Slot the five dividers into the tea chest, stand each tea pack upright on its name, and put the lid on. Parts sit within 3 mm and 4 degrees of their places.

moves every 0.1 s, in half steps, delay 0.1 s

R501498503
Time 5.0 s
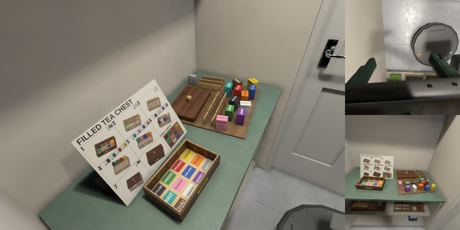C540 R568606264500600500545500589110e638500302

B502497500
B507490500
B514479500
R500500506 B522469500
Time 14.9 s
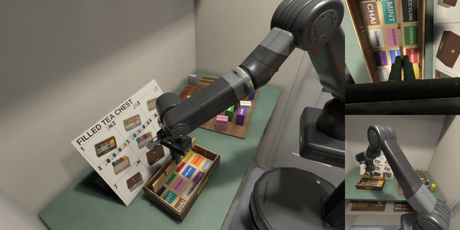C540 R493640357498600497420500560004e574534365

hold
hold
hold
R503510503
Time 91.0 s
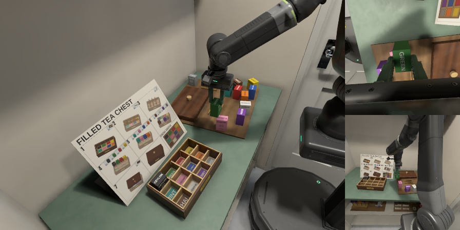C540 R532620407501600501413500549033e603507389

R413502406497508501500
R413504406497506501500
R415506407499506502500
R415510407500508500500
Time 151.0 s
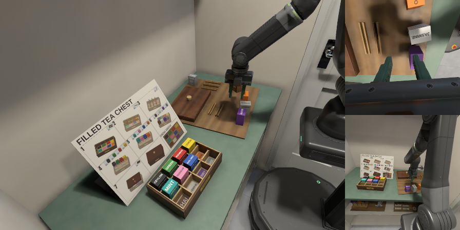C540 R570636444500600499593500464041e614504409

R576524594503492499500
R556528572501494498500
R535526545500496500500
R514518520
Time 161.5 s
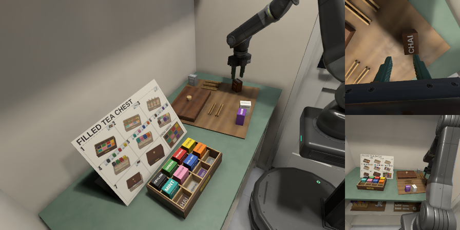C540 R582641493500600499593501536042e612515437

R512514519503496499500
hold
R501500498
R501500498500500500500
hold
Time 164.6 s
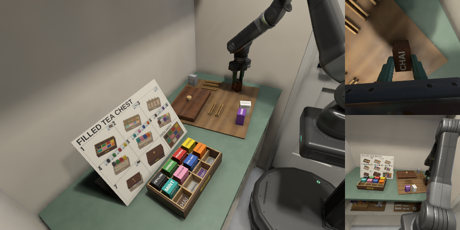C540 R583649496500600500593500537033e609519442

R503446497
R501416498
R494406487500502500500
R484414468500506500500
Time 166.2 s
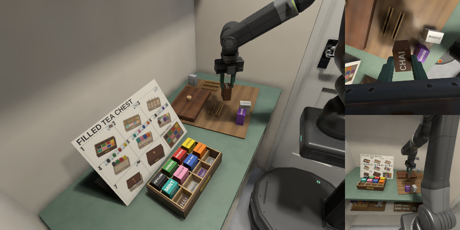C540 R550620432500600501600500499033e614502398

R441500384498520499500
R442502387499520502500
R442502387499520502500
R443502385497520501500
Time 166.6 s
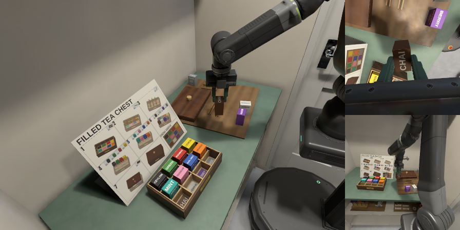C540 R537620408500600501599500484033e608505389

R441504384497520501500
R440504386499520502500
R442506387500520500500
R442506387497520501500
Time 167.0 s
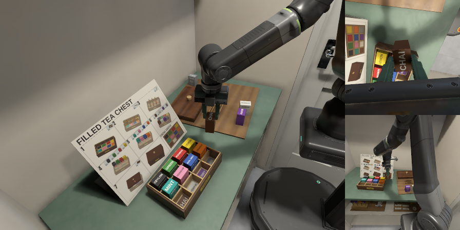C540 R525620383500600501595500469033e600510379

R442508387497520501500
R442508387497520501500
R442510387500520500500
R442512387499520502500
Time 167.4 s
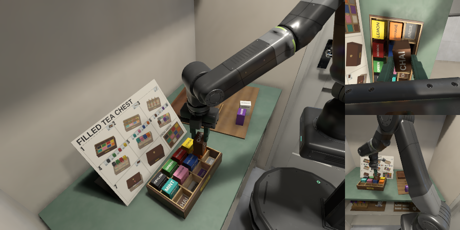C540 R512622359500600500589500455033e590518367

R443516389499520502500
R446518392497518501500
R454522410497516501500
R470522438499510502500
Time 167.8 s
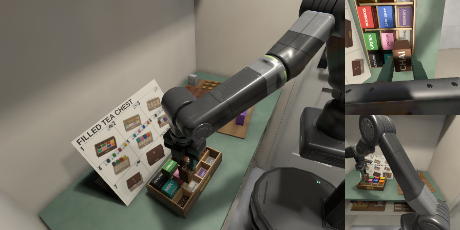C540 R499626335500600500582500443033e581531355

R485516467499506502500
hold
R500500500
hold
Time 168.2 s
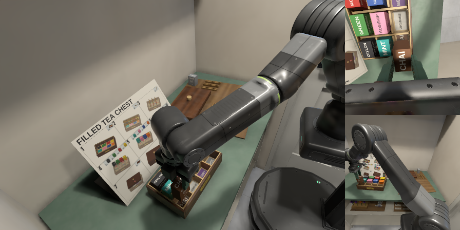C540 R496629329500600500580500440033e579534352

hold
hold
hold
R504496506
hold
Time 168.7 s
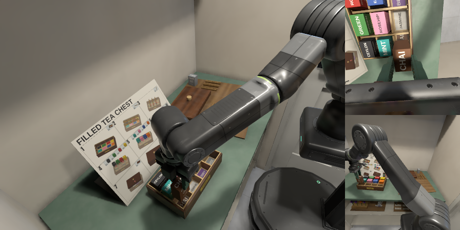C540 R496630329500600500580500440033e579534352

hold
hold
R503516499
R503534499
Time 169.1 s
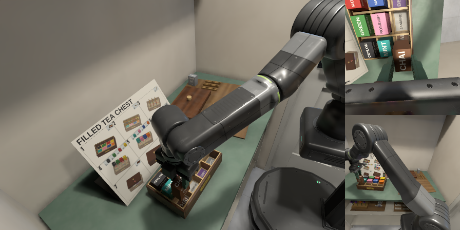C540 R496631329499600500580500440033e579535352

R502550501
R504558501500500500500
R504558501
R502550501
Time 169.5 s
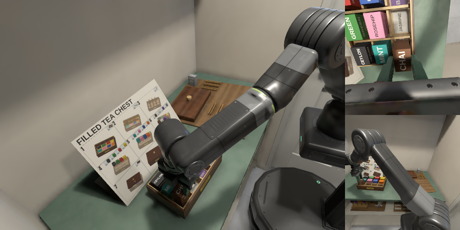C540 R496643329500600500580500440033e575539350

R502536501
R504524501
R504510501
hold
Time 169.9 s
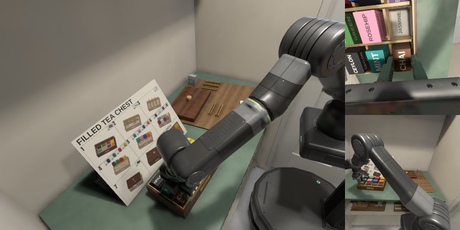C540 R496649329500600500580500440033e574542350

R502498501
hold
R502498501500500500510
R502498501500500500509
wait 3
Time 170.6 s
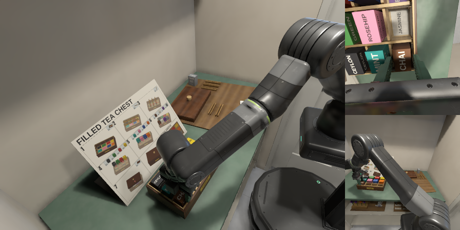C540 R496649329500600500580500440043e574542349

hold
R502494501
R504478501
R508460507500496500500
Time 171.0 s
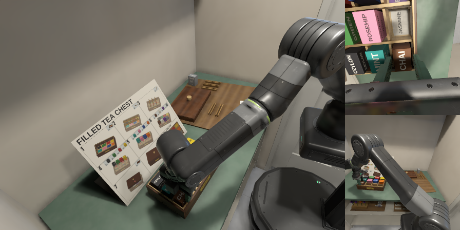C540 R496647329500600500580500440042e574542350

R527448536500482500500
R550446567500468500500
R567454591500456500500
R576468599500450500500
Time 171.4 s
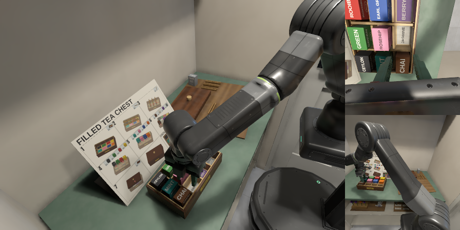C540 R505637342500600500591500458042e582528358

R579480604500448500500
R580486606500448500500
R580490606503446499500
R578492606503446499500
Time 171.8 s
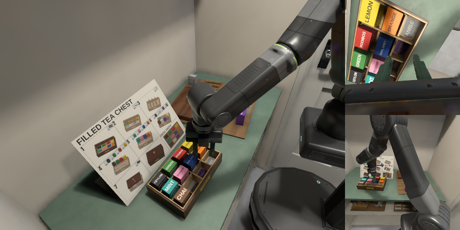C540 R522634364499600500600501496042e593515370

R578494606500448500500
R580496606500448500500
R580498606503446499500
R578500606503446499500
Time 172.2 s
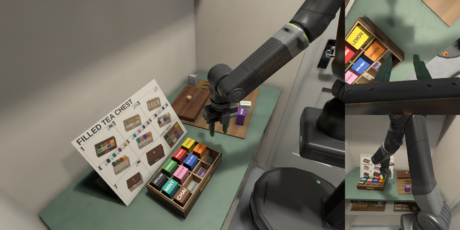C540 R538633387499600500594501535042e603508381

R578504606501446498500
R578506606500446500500
R578506606502448501500
R580508606503448499500
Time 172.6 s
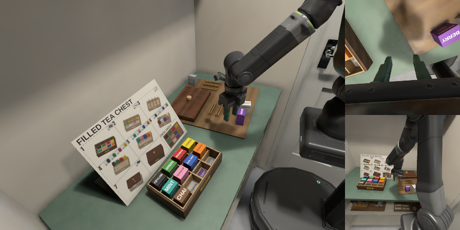C540 R555635409499600499573501569042e610504391

R578510606503446499500
R576514605503446499500
R574518604503448499500
R569524596502452501500
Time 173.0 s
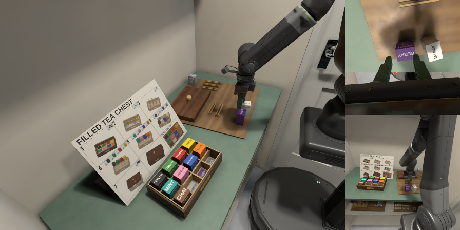C540 R571638431500600500541500591042e614503401

R552526573500464500500
R533524544503478499500
R514516520503490499500
R504506506
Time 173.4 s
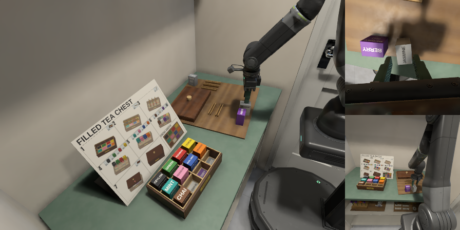C540 R579642442500600500523500597042e613504409

hold
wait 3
R501500498
R499500497
hold
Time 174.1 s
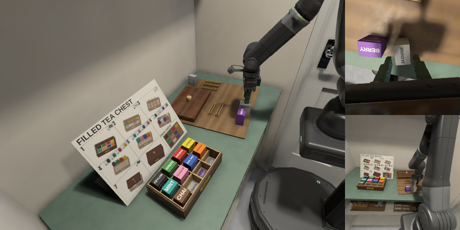C540 R579643442500600500523500597042e613504409

hold
hold
R502512501500500500509
R502526501500502500500
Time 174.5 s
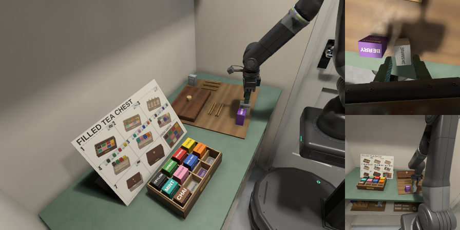C540 R579644442500600500523500597042e612505409

R502532501
R503526499
R503514499
R501504498
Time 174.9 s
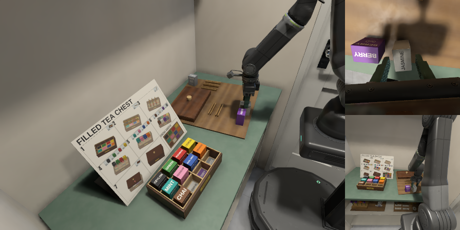C540 R579649442500600500524500597051e607508411

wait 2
R503500499500500500460
R503500499500500500460
R502498501500500500460
R500498500
hold
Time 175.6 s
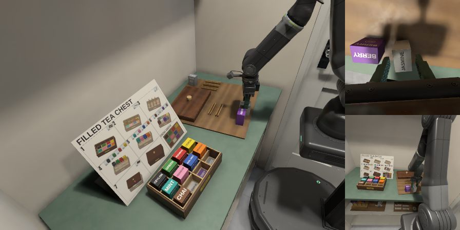C540 R579649442500600500524500597035e607508411

R501500498500500500465
R503496499
R503482499
R500462500
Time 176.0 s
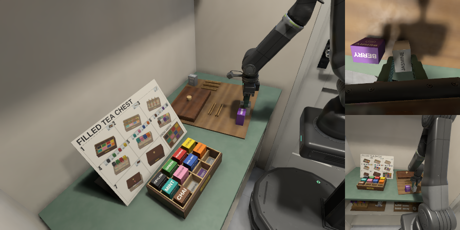C540 R579648442500600500524500597033e608507411

R500428500
R500402496500502500500
R486402475500512500500
R467420451500526500500
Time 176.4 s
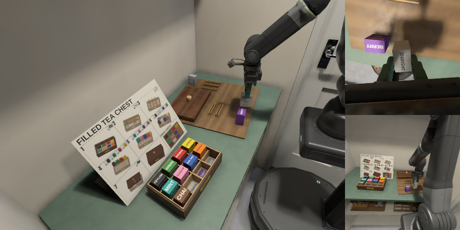C540 R578630440500600500527500596033e623500403

R445444424500542500500
R431464404500554500500
R424478395498558499500
R423486392497560501500
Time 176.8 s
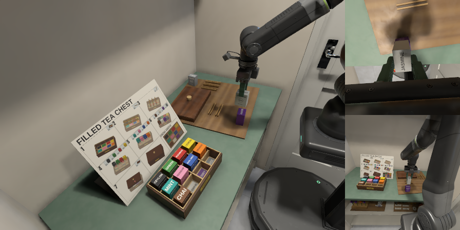C540 R564621422500600501560499580033e625498394

R423492392497562501500
R423496390497562501500
R421498392497560501500
R421502392499560502500
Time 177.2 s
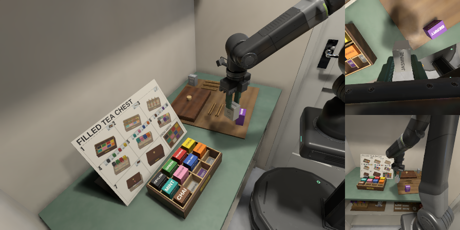C540 R547620399500600501589499546033e617501387

R421504392499562502500
R423506392497562501500
R423510392497562501500
R423512392499562502500
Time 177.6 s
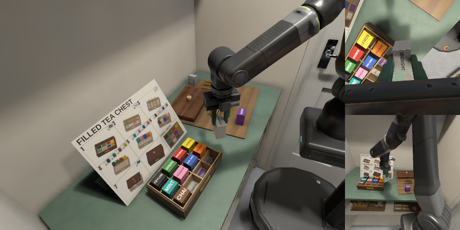C540 R531621376500600500600500502033e605507377

R423514392499560502500
R424516395497560501500
R425522397497560501500
R431528404499556502500
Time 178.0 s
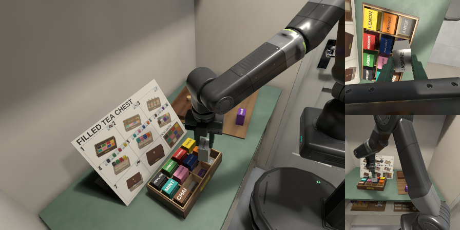C540 R514624353500600500591500459033e592517366

R449530430499540502500
R469528457499524502500
R487516482497512501500
hold
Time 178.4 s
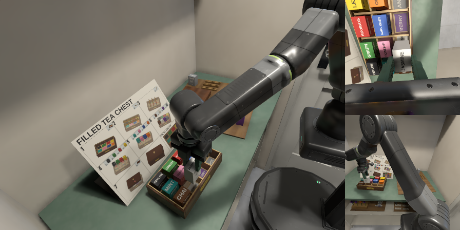C540 R506630342500600500580500440033e585525359

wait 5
R504498501
hold
hold
hold
